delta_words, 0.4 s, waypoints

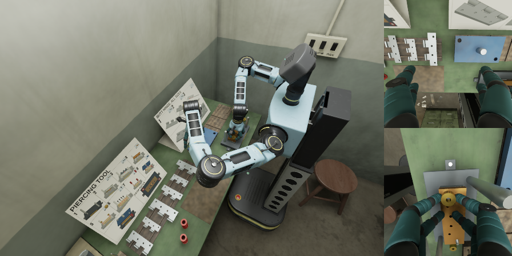R 202 934 734, 0 100 0, -84 0 54, 21, tips 19 -17 132, 19 20 132, -19 15 131, -19 -14 131. L -46 781 607, 0 100 0, 49 0 87, 112, tips 19 66 131, 19 -66 131, -19 -66 131, -19 66 131. Base. Camera 1002, -6 75 66, 100 8 0

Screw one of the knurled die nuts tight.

R right 8 near 11 cw 48 close 17t500527487i500465482m500467481r500533481 L right 0 B500500500
